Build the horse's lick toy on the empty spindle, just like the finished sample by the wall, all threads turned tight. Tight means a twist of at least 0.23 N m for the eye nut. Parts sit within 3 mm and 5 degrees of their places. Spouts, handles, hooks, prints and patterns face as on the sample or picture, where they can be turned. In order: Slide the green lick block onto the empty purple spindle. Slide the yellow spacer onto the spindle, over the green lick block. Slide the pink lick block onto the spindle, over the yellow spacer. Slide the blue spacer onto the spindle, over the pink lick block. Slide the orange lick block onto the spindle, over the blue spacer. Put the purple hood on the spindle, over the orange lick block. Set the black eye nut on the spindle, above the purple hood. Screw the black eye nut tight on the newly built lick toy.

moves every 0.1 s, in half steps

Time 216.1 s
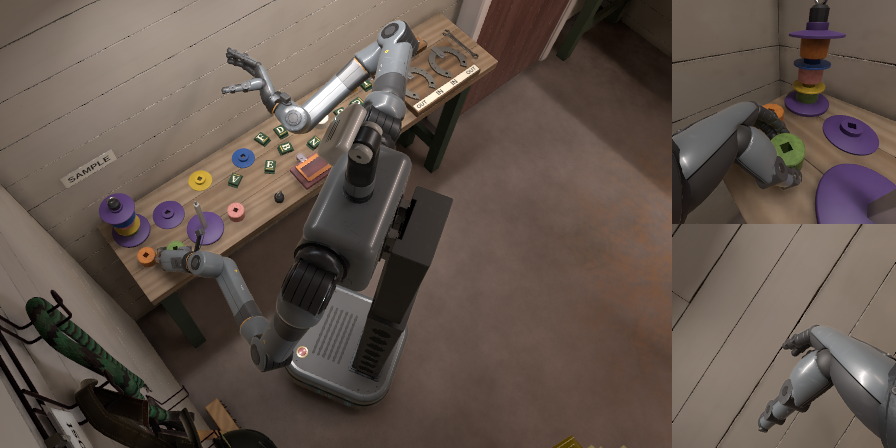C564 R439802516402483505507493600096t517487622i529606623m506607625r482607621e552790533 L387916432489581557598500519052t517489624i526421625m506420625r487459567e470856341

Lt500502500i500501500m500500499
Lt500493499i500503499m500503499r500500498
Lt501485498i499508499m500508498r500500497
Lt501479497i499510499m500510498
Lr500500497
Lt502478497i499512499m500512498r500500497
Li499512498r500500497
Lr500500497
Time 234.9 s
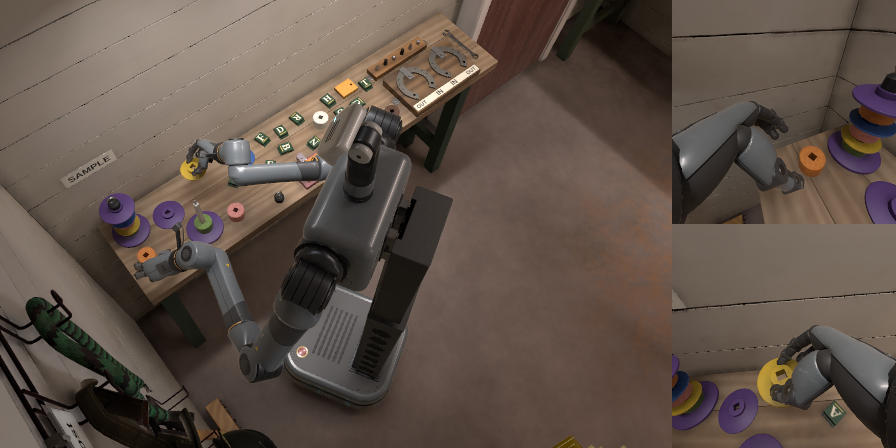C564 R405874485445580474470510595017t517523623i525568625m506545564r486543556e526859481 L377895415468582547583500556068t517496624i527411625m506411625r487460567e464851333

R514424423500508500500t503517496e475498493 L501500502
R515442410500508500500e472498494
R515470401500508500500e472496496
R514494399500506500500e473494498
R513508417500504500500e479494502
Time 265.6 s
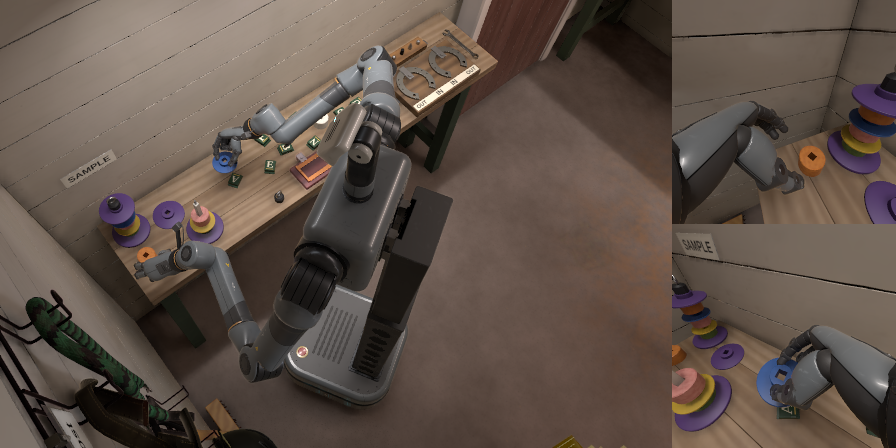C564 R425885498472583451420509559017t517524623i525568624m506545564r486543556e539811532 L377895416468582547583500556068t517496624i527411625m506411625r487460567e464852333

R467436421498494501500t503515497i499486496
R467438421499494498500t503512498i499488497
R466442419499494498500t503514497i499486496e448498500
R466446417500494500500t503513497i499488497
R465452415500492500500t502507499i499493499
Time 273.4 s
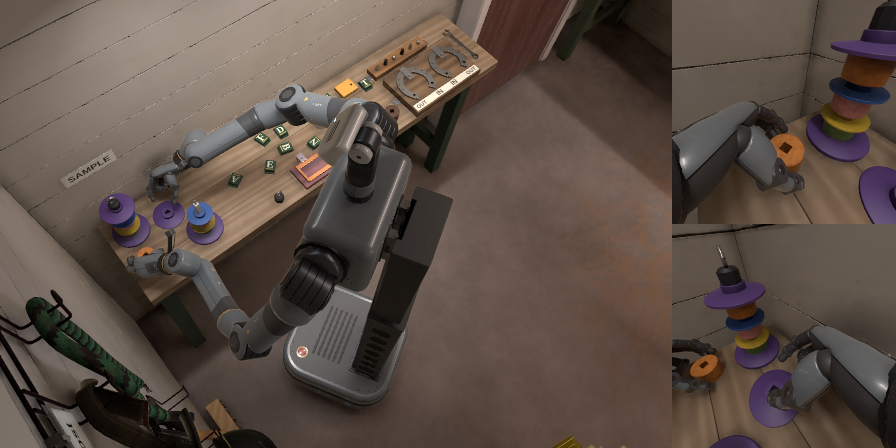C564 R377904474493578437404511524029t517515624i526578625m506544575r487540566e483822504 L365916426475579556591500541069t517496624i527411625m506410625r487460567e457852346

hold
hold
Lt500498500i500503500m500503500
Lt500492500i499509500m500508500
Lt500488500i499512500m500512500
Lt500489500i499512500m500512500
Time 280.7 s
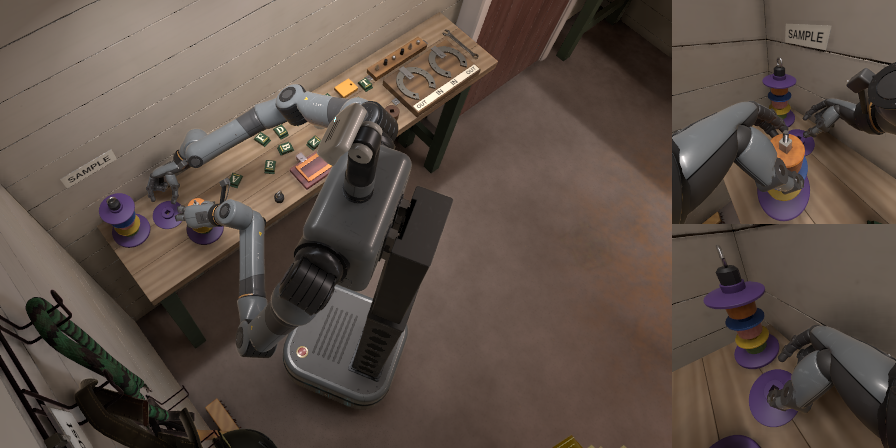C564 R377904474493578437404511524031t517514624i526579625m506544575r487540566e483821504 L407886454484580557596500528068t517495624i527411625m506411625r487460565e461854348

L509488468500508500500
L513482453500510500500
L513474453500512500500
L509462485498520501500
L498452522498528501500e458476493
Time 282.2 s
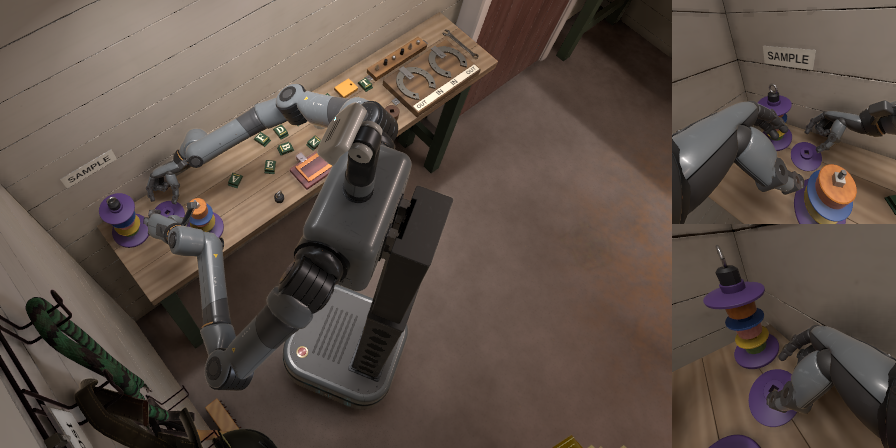C564 R377904475493578437403511524033t517512624i527580625m506544575r487540566e483821504 L392872439508582557599500486068t517496624i527411625m506411625r487460566e448835325

hold
hold
R501500497
R500500496 L499502498
hold
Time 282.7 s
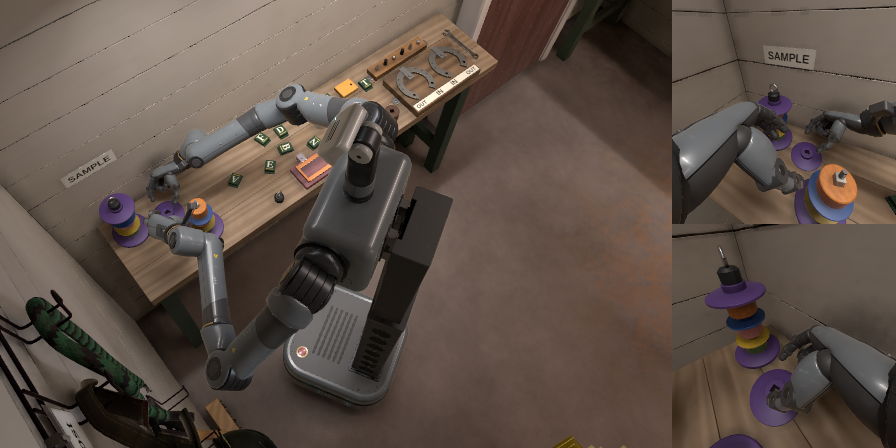C564 R378904474493578437404511524033t517512624i527580625m506544575r487540566e483821504 L392872439508582557599500486068t517496624i527411625m506411625r487460566e448835325

hold
L502498499
hold
R501506497500502500500
R502522490501508502500 L500500500
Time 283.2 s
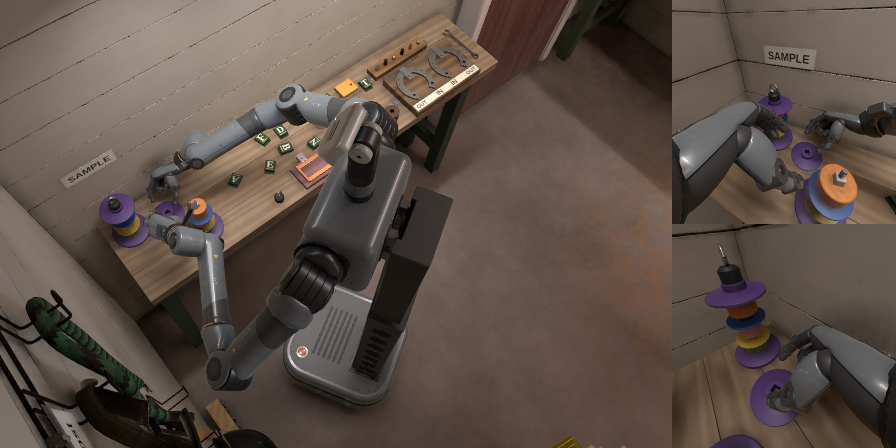C564 R378904474493578437404511525033t517512624i527580625m506544575r487540566e483821504 L392872439508582557599500486068t517496624i527411625m506411625r487460566e448835324

R505534485501512502500
R504540483500512500500
R503538486500508500500
R502532490
R499526498500502500500
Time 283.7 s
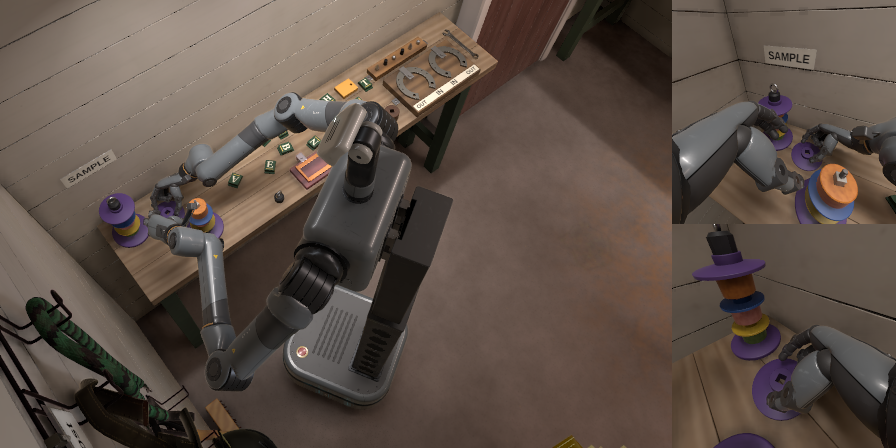C564 R378914470487578439406510532033t517512624i527580625m506544575r487540566e482825500 L392872439508582557599500486068t517496624i527411625m506411625r487460566e448835324

R498524501
R502520499 L501500502
hold
hold
R499500503
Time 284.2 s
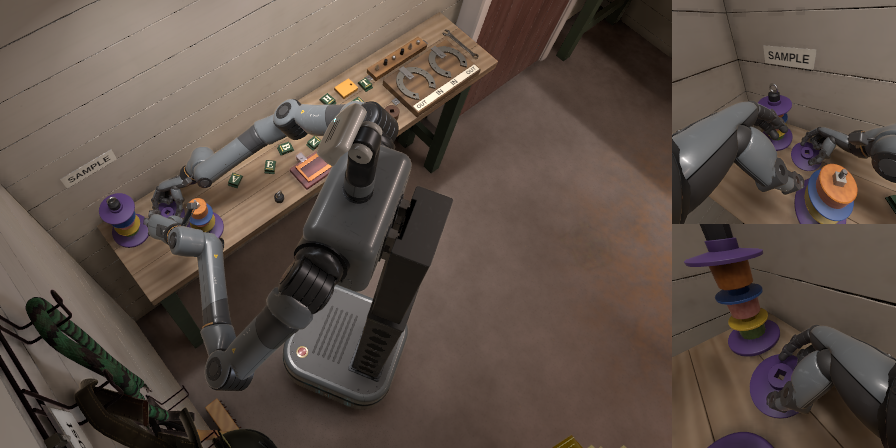C564 R378917470487578439406510532033t517512624i527580625m506544575r487540566e481828496 L392872439508582557599500486068t517496624i527411625m506411625r487460566e448835325

hold
hold
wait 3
L499500498
hold
hold
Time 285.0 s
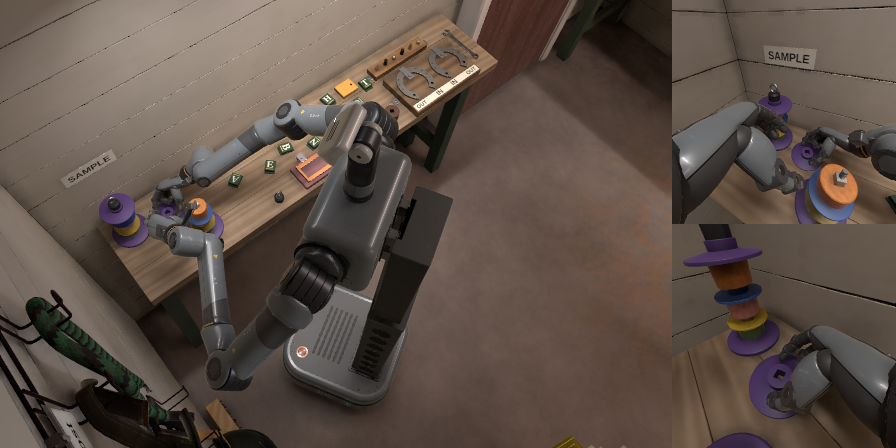C564 R378918470487578439406510532033t517512624i527580625m506544575r487540566e481828496 L391872439508582557599500486068t517496624i527411625m506411625r487460566e448835324

hold
Rt500506500i500494500
R500500500t500512500i499489500
Rt500512500i499488500
Rt500502500i500498500
Rt500505499i499494499m500500498r500500499
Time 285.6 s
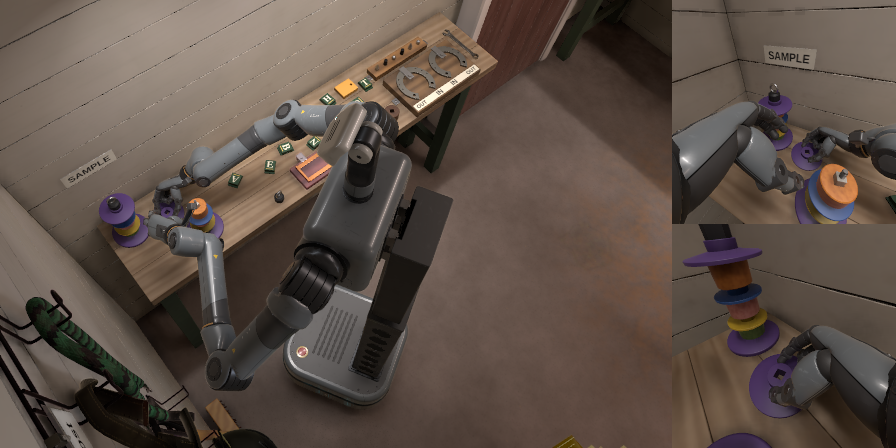C564 R378918470487578439406510532022t517520624i526572625m506544575r487540566e481828496 L392872439508582557599500486068t517496624i527411625m506411625r487460566e448835324

Rt501512497i499488496m500500497r500500497
Rt501511498i499489497
Rt500509499i499492499m500500497r500500497
Rt501510498i499491498m500500497r500500497
Rt501512498i499488498m500500497
Rt501514497i499486496m500500497r500500497 L501500502
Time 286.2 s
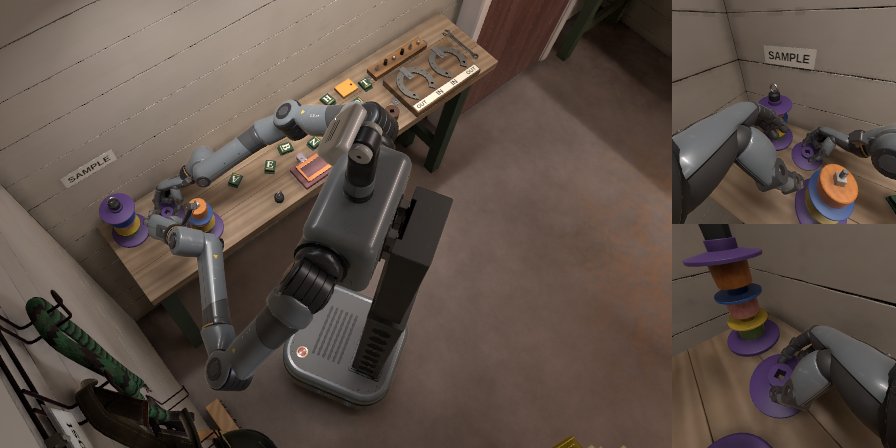C564 R378918470487578439406510532020t517521623i526571625m506544569r487540561e481828496 L392872439508582557599500486068t517496624i527411625m506411625r487460566e448835324

Rt502516497i499485496m500500497r500500497
Rt502518496i499483495m500500497
R501490502t502519496i499483495m500500497r500501498
R501470502m500500497
R500444500m500501498r500501499
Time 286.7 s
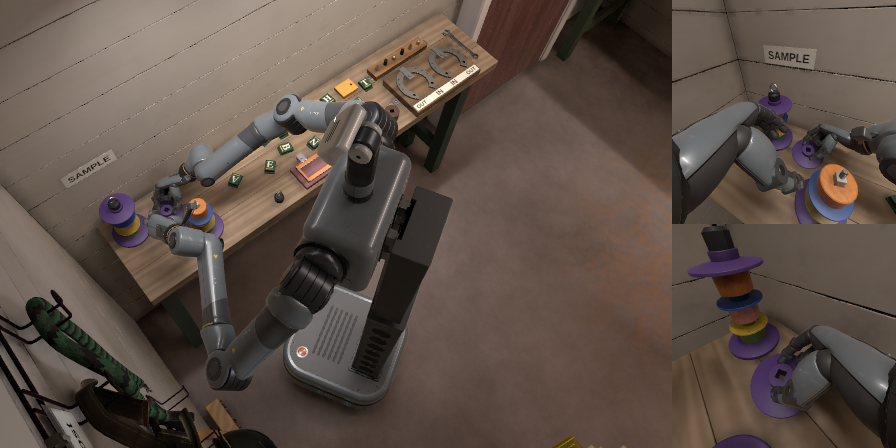C564 R378913471487578439406510532019t515522623i526571624m506544564r487541558e482825499 L391872439508582557599500486068t517496624i527411625m506411625r487460566e448836325

R503420497498500501500t503512498i499488498m500501498r500501499
R502404499t504514497i499486497r500501499
R503400501t504516496i499484496r500501499
R501414497t504518496i499482495r500501499
R498434496 L499500498
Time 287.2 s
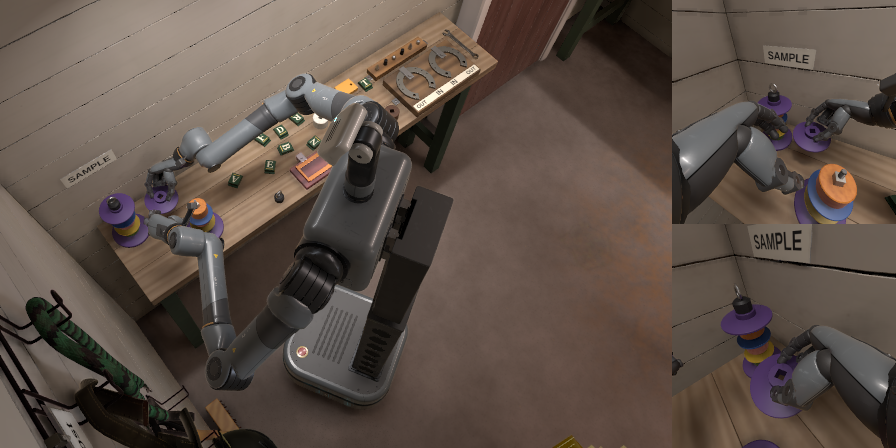C564 R378890470486578439406510533020t516522623i526571625m506545563r486542556e489820512 L392872439508582557599500486068t517496624i527411625m506411625r487460566e448836325

R498462496
R500484500
hold
hold
hold
hold
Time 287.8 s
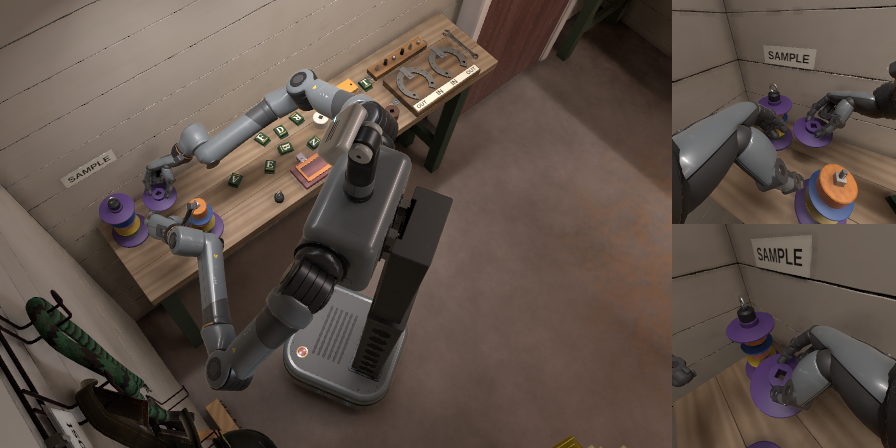C564 R378887470487578438406510533020t516522623i526571625m506545563r486543556e490817514 L392872439508582557599500486068t517496624i527411625m506411625r487460566e448835325

hold
R504500498
R511498500
R522496506503502501500e531520511
R535492511503504503500e550534516
R546484518503506503500e566538518
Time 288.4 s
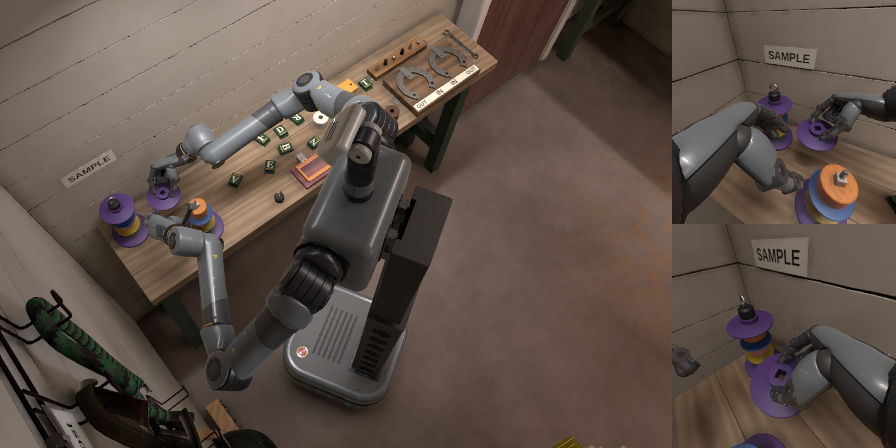C564 R382886471485578440406509534020t516522623i526571625m506545563r486543556e496821516 L391872439508582557599500486068t517496624i527411625m506411625r487460566e448836325

R558472530503506503500e579536524
R567462546504508505500e592530525
R575452562504508505500e603522524
R579442571506508504500e605510524
R580440573505508502500e602502521
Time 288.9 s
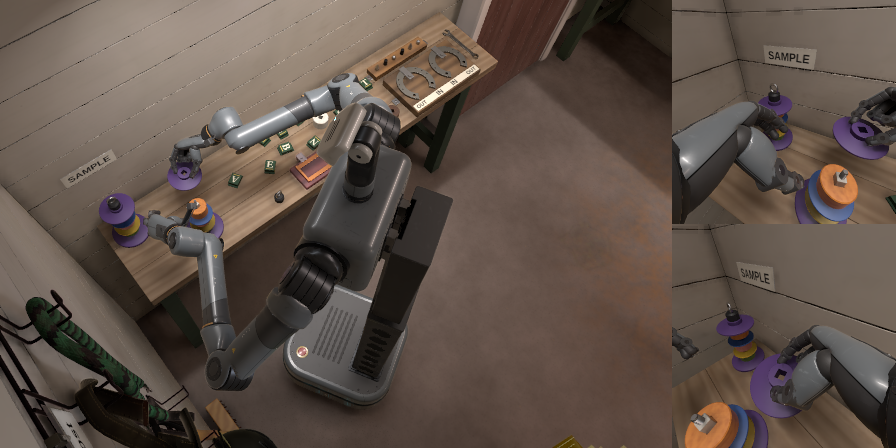C564 R400875485478580445409504542020t516522623i526571625m506545563r486543556e521828522 L392872439508582557599500486068t517496624i527411625m506411625r487460566e448835325

R575440566505508502500e593492516
R564448556503506503500e578486511
R551458539503502501500e560486508
R537470526503500501500t505518496e541488505
R521482513e523492503 L499500498
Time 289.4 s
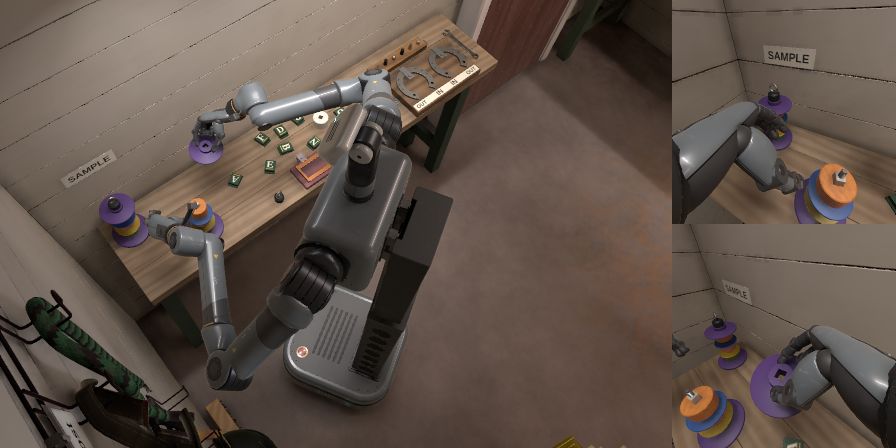C564 R415863498474582449411500546020t516522623i526571625m506545563r486543556e541826525 L392872439508582557599500486068t517496624i527411625m506411625r487460566e448836325

hold
R500500500
hold
hold
hold
R503498501 L501500502
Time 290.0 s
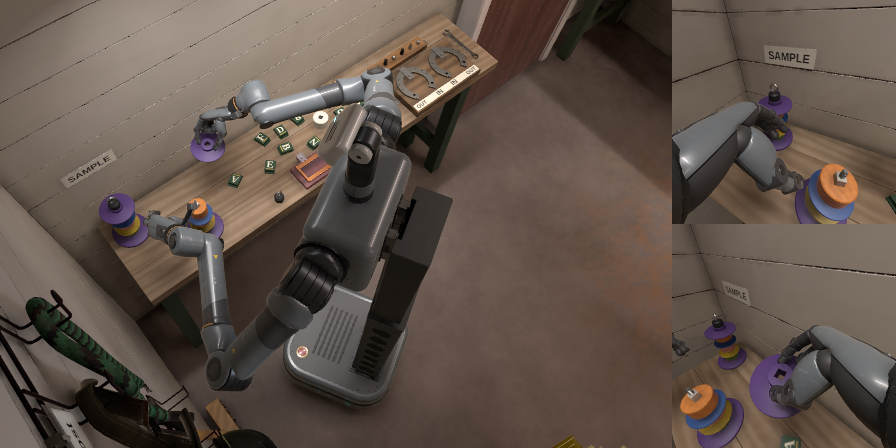C564 R417862499474582449411500546020t517522623i526571625m506545563r486543556e542825525 L392872439508582557599500486068t517496624i527411625m506411625r487460566e448836324

L505496511t500505500i501494500m500495500
R499500498 L511488528504500500500t500511500i501489500m500489500
R498502494499502498500 L521480552508500499500t500512500i501491501m500488500
R499500492 L530472572513500499500i501494500e494522548
R499500487 L535468585514500498500i500497500
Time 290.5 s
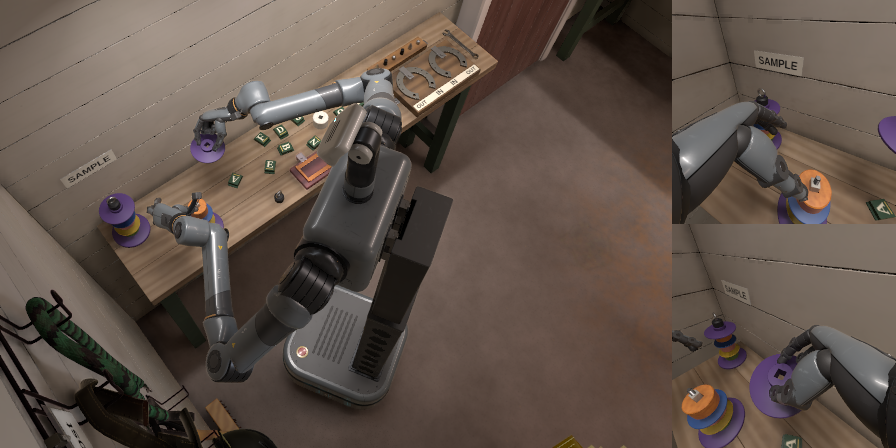C564 R417862498474582449412501547020t517522623i526571625m506545563r486543556e541826525 L396868449508578562599500486092t517508623i528400625m506399625r487460566e447839331

R498500484 L540468592518500497500
R496502474497500499500 L544480586523500497500
R494502464 L545498572529500497500
R489504448497502497500 L535526533533500495500
R486504434497502497500 L521558483534500494500
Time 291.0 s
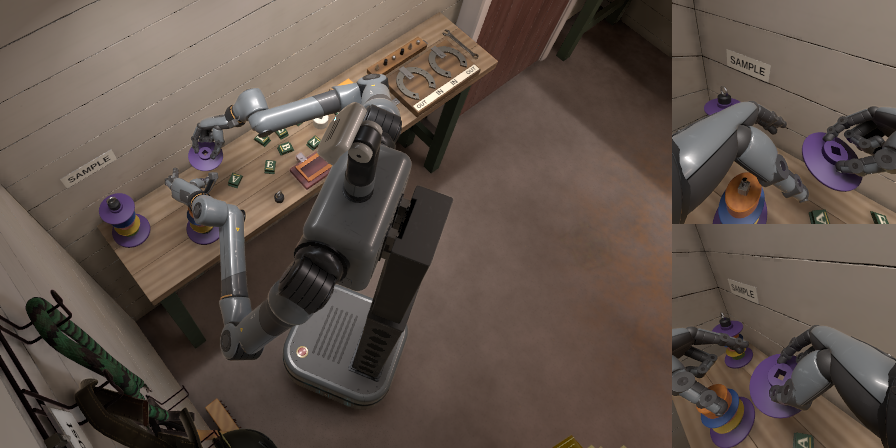C564 R415863490474581448412503547020t517522623i526571625m506545563r486543556e538830522 L406866470511562577599500486093t517508623i529399625m506398625r487460566e454850344

R483504423495502498500 L507578443531500496500e587530449
R483506412494502496500 L498580423524500496500e580520447
R481508406493504494500 L494598414517498495500r500500502e579516454
R479508407493504494500 L489578420519498499500e572512470
R482508421494502496500 L489576422516500498500e561508479
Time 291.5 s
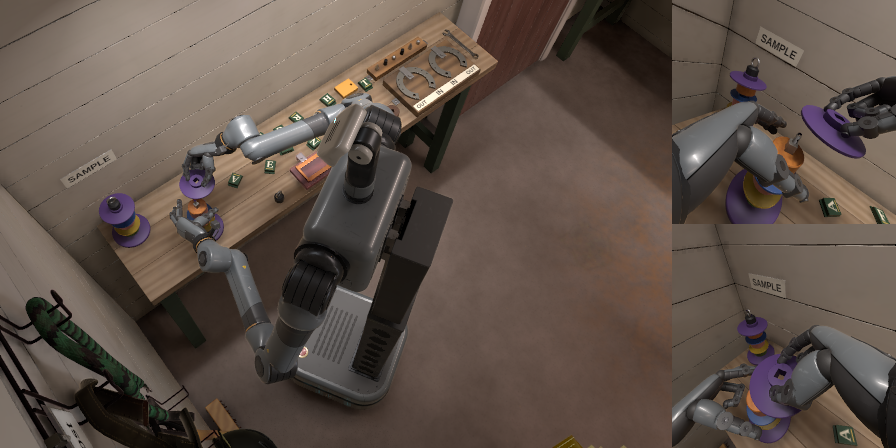C564 R410865466476579444413509549020t517522623i526571625m506545563r486543556e527841513 L407886451512544589599500486093t517508623i529399625m506398625r487460567e475855333

R488506440497502497500 L491572426514500498500
R495502463 L493562436513500499500
R498500484 L495546452510500498500
L496528469506500498500
L499512487
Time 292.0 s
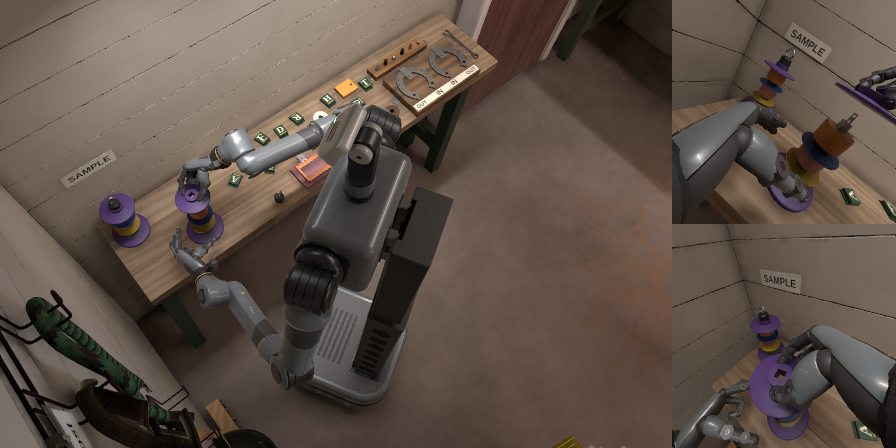C564 R408865457477579443414511550020t517522623i526571625m506545563r486543556e522844509 L405900436513534593599500486093t517508623i529399625m506398625r487460567e483856331

hold
L500500500500500500500
L500498500
R503506501498498501500t502518496
R504518500498496501500
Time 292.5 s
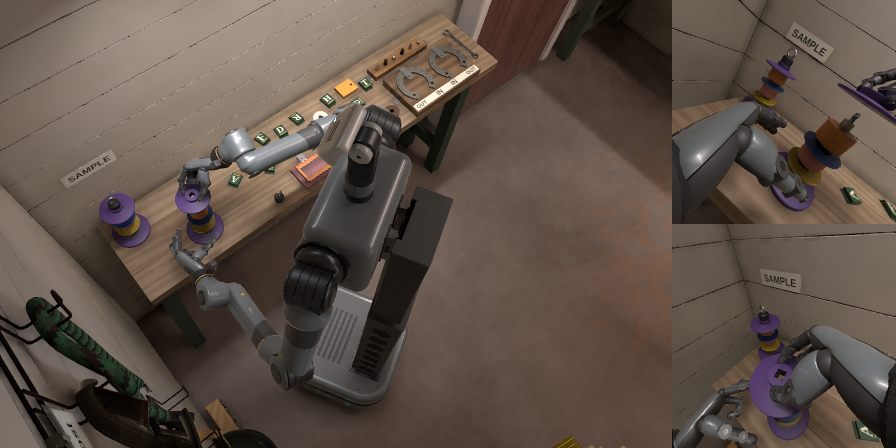C564 R409866457477579443414511549020t517522623i526571625m506545563r486543556e523844509 L405900435513534593599500486093t517508623i529399625m506398625r487460567e483856330

R504528500
R504528500500498500500
R502526499
R500524500
R500524500
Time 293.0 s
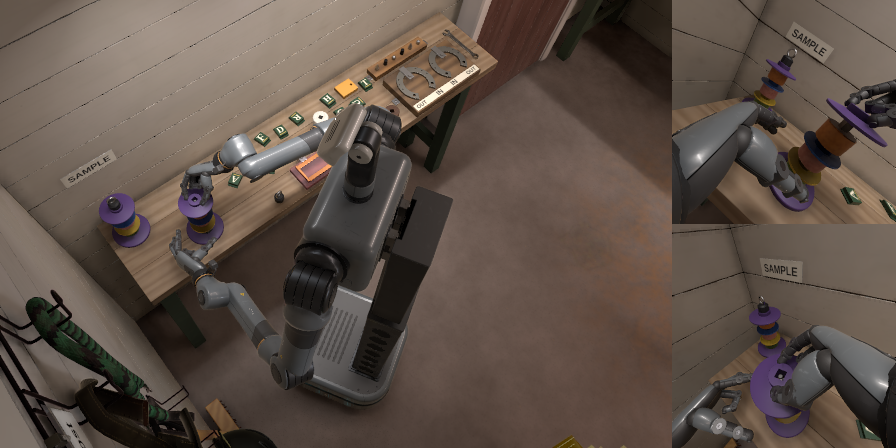C564 R409874457478578442413511548020t516522623i526571625m506545563r486543556e525846508 L405900435513534593599500486093t517508623i529399625m506398625r487460567e483856330

R500524500500498500500t504512498i499487497
R500522500500494500500t504507499i499492498
R500518500500490500500
R498512501501490502500t502508499
hold
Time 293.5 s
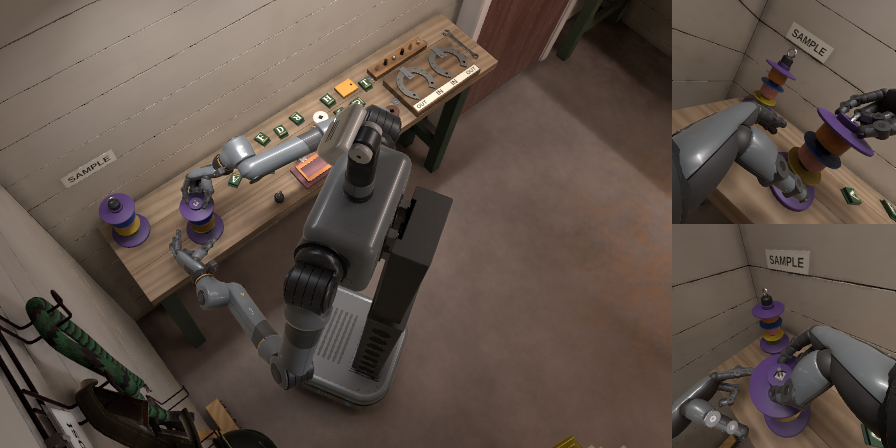C564 R409878457481578441410510542021t518521624i526571625m506545563r486543556e525845508 L405900435513534593599500486093t517508623i529399625m506398625r487460567e483856330

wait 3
R501502502
R502502504
hold
hold
Rt500507499i499493499
R502500499t500503500i500498500
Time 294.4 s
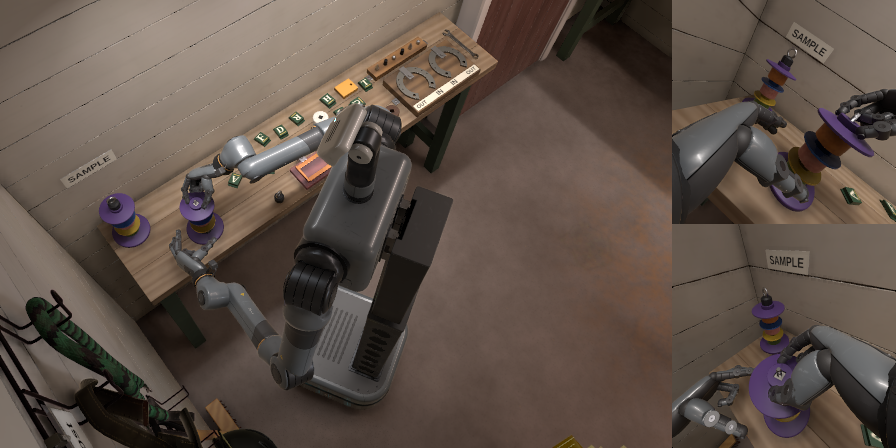C564 R409879458481578441410510542021t518520624i526571625m506545563r486543556e525845508 L405900435513534593599500486093t517508623i529399625m506398625r487460567e483856330

Rt500499500i500501500
R500500500i500501500
Rt500498500i500502500
R501496502t500497500i500502500
R502490506t500494500i501506500m500500502r500499502e498490512
R502482510m500499506r500499505
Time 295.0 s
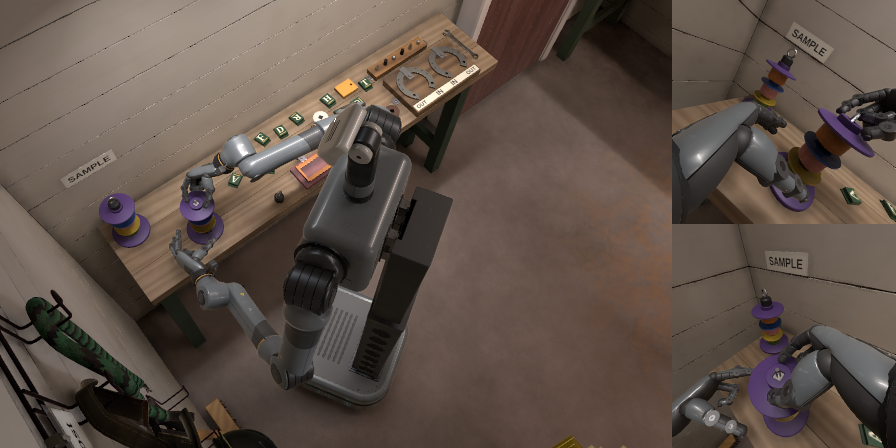C564 R410877458481578441410510542029t518515624i526577625m506545564r487542557e526844509 L405900435513534593599500486093t517508623i529399625m506398625r487460567e483856330

R506480519t499496500m500500506r500498507
R510482528i500502500m500500506r500498506
R514484544m500500506r500499505
R517484551r500500504
R515486546m500500504
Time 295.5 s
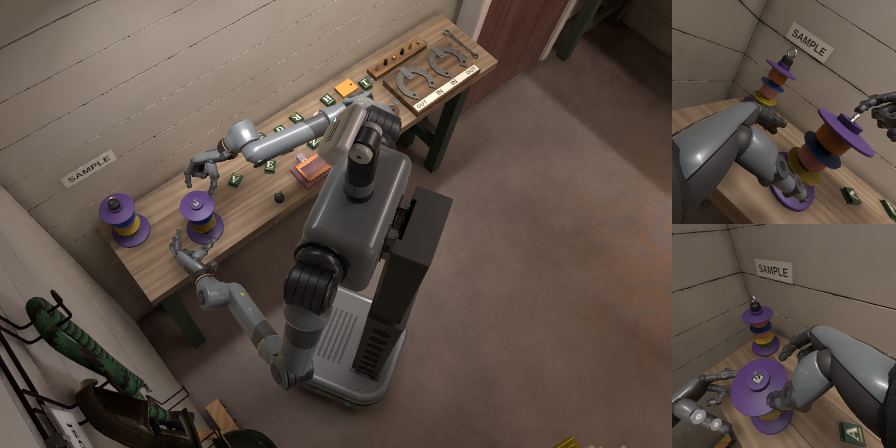C564 R412873467481578441410510542033t517513624i527579625m506544573r487540565e530839515 L405900435513534593599500486093t517508623i529399625m506398625r487460567e483856330

R509488533m500500502
R505494517
hold
hold
hold
hold
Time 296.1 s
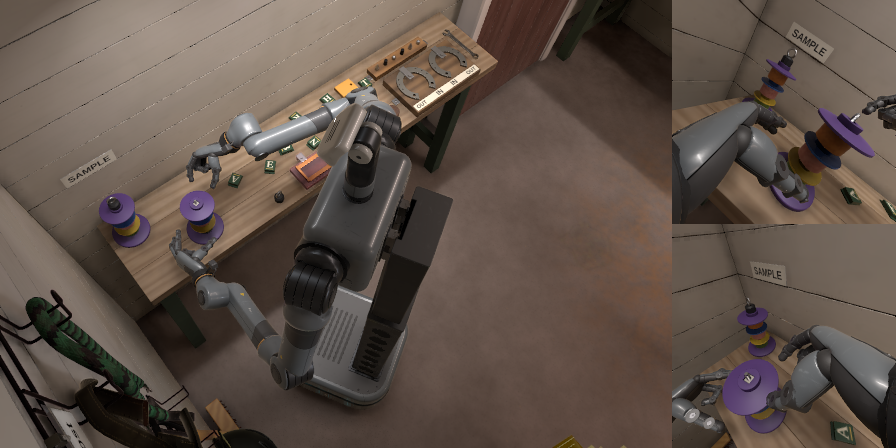C564 R414872472481578441410510542033t517512624i527579625m506544575r487540567e532837518 L405900435513534593599500486093t517508623i529399625m506398625r487460567e483856330

Rt500498500i500504501m500500504
Rt500490500i501512501m500504521
Rt500481500i502521500m500525542
Rt500478498i502521498m500549543
Rt500484497m500557527
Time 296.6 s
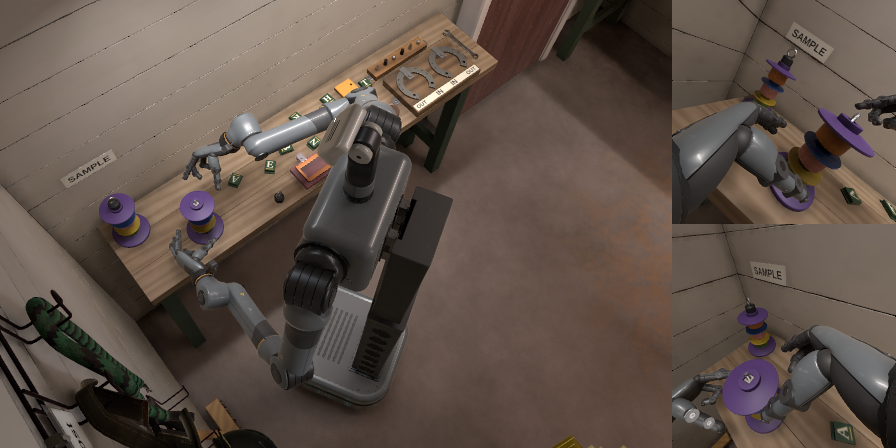C564 R414872472481578441410510542071t517495624i528600625m506565616r487540567e532837518 L405900435513534593599500486093t517508623i529399625m506398625r487460567e483856330

R501500502i501506498m500536508
Rm500520500
hold
hold
Lt500501500i500499500r500500501
Lt500502499i500497499m500499499r500501513
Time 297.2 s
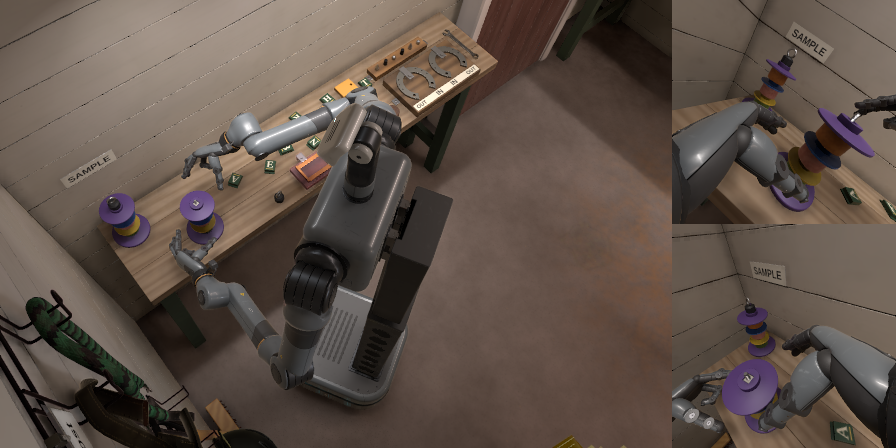C564 R414872472481578441410510542096t517487621i529605624m506607624r487540567e532837518 L405900435513534593599500486094t517509623i529399625m506398625r487460567e483856330

Lt500503499i500496499m500497500r500492537
Lt500503499i500496499m500496500r497456552
Lm500496500r495439541
Lr496448517
Lr497470500
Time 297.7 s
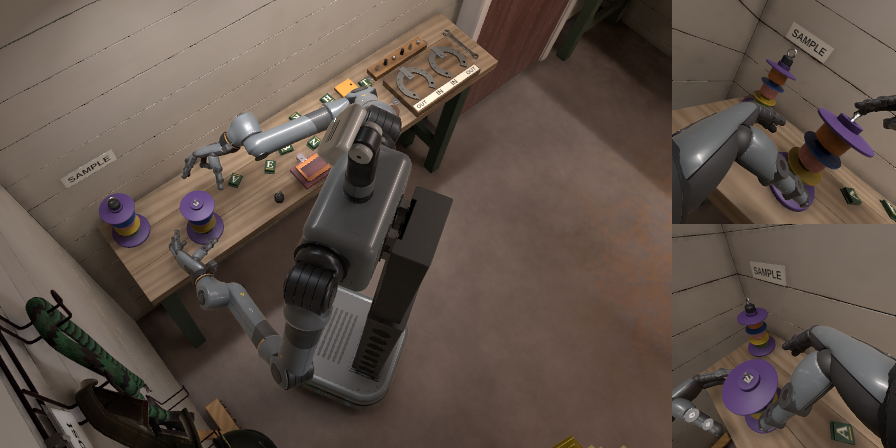C564 R414872472481578441410510542096t517487621i529605624m506607624r487540567e532837518 L405900435513534593599500486096t517512622i529394624m506393625r483406624e483856330

R499500498 Lr499487497
R502500499t500509502i500498501m500498500 Lt500496501i500504501m500502500r500498499
R515506511502506499500t500515502i499492501m500492500 Lt500498501m500501500
R532516526502512499500t500518502i499489501m500488500 Lt500497501m500505500r500503500
R556530542504520498500t500514501i499489500m500488500 L503498501
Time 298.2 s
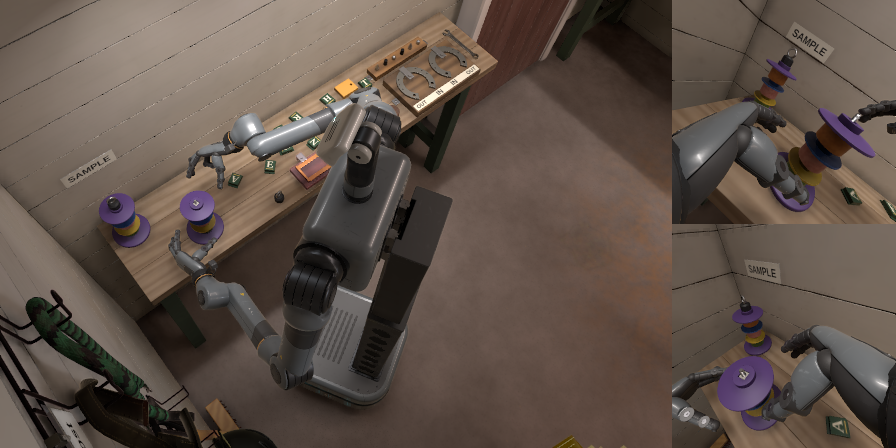C564 R417873475479579442412510546081t517500624i528597625m506600624r487540567e536837517 L405900435513534593599500486096t517510623i529398625m506395625r482398621e483856330

R573538550506526500500t500513500i499490499m500488500 Lm500503500
R584544547508530499500t500507500i499490500m500488500
R591546542508532499500t500507500i499489500m500488500e602506460
R595548532508534499500t500505500i500501500m500501500e605506446
R597548520508532499500t500510499i500500499m500501500r500500499 L499500498
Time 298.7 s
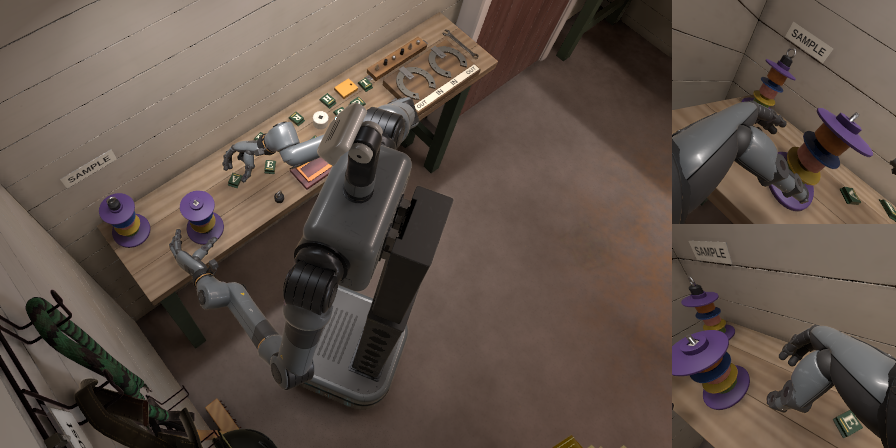C564 R437883486467582454426507567053t517513624i527582625m506583625r487540567e562839508 L405900436513534593599500486094t517509623i529398625m506398625r482398621e483856330

R600548511508532499500t500501500i500497500m500496500r500499500
R601548504508534499500t500501500i500496500m500495500r500500499
R601546493508532499500t500496500i500498500m500499500r500500501e586498395
R596544486507530497500t500498500i500497500m500497500e576490395
R576536484506524498500t500504500r500501500e555488408
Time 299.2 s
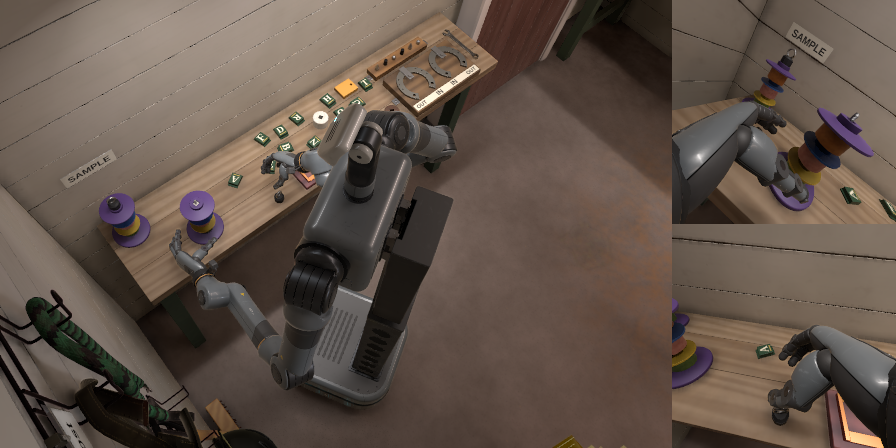C564 R465897488456586474451502587049t517516624i527581625m506582625r487540567e587839482 L405900435513534593599500486094t517509623i529398625m506398625r482398621e483856330

R552526485504516498500t500499500i500499500m500499500r500501500e536488429
R528514490502508499500i500499500m500499500r500499500e519492462
Rm500499500r500499500e507498486
hold
R498500501500500500500
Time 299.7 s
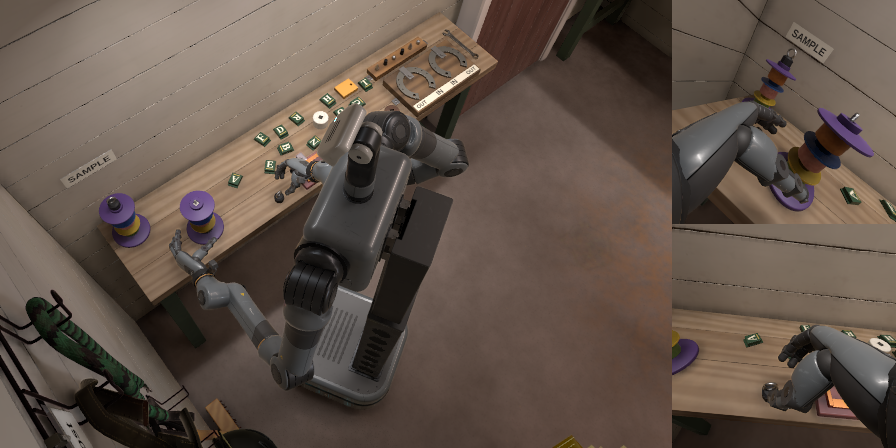C564 R473900486455587479458500591047t517515624i526578625m506579625r487540567e592838472 L405900435513534593599500486094t517509623i529398625m506398625r482398621e483856330

hold
hold
R502500499
R497508499 L501502508t500499500i500501500r500503500
R487522495 L503504527t500494501i500504501m500502500
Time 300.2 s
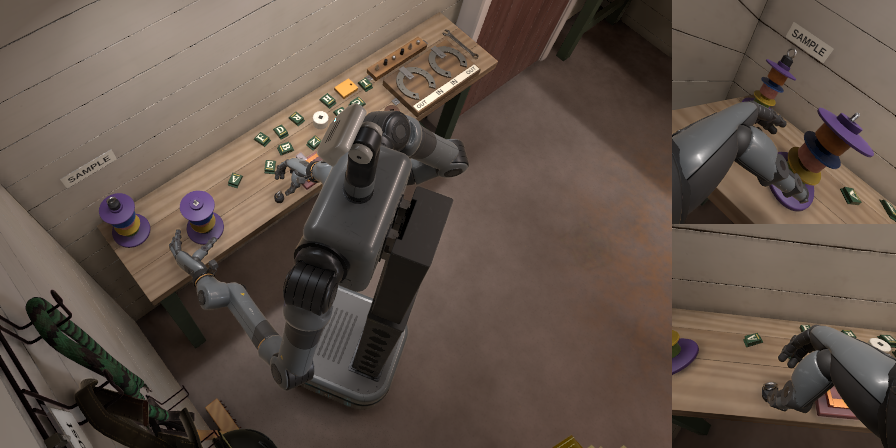C564 R472901486455587479458500591047t516515624i526578625m506579625r487540567e592838472 L405900436513534593599500486093t517508623i529399625m506398625r483399621e483856331

R481534491 L504506542t500498500i500502500r500501500
R482540492e477522492 L505506548t500495501i500503501r500501500
R487538495e482518492 L504502546t500489502i500506501m500503500
R494532496e486514493 L505502543t500501500i500500499m500501500
R498530496e490510491 L507500538i500498499m500501500
